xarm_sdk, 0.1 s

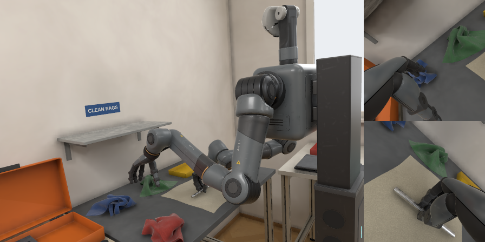R 438 74 18, -6 -1 -100, 99 11 -6, 5, tips 17 35 123, 24 57 125, 6 57 124, -13 56 121. L 505 338 134, 1 0 -100, -100 -9 -1, 96, tips 17 13 122, 29 -106 123, 6 -107 125, -18 -107 121. Base. Camera -297 928 502, 69 -71 -13, -72 -69 -8
right.set_servo_cartesian([438.4, 73.7, 17.7, -176.4, 0.4, 96.3])
right.set_gripper_position(48)
right.move_thumb(16.7, 35.3, 123.3)
right.move_index(24.4, 57.3, 125.3)
right.move_middle(5.6, 57.1, 124.5)
right.move_ring(-13.4, 56.3, 121.0)
left.set_servo_cartesian([505.2, 338.2, 133.6, -179.6, -0.2, -85.1])
left.set_gripper_position(850)
left.move_thumb(16.9, 12.6, 122.0)
left.move_index(29.1, -106.0, 123.5)
left.move_middle(5.6, -106.9, 124.6)
left.move_ring(-18.0, -107.0, 121.0)
base.move(0.0, 0.0, 0.0)

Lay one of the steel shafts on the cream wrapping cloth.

right.set_servo_cartesian([438.4, 73.7, 17.8, -176.4, 0.5, 96.3])
right.set_gripper_position(0)
right.move_thumb(17.7, 39.3, 121.3)
right.move_index(24.4, 57.3, 123.3)
right.move_middle(5.6, 60.1, 123.5)
right.move_ring(-13.4, 60.3, 121.0)
